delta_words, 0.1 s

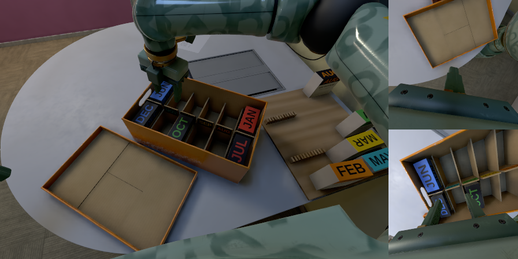R -76 361 356, -4 100 8, 86 7 -50, 56. L -367 321 107, 26 97 -3, 45 -14 -88, 0. Base. Head -11 57. Camera 545, 0 84 54, 100 0 0

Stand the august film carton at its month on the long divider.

R right 56 down 3 away 17 tipaway 1 cw 5 tipright 3 L right 0 tipaway 0
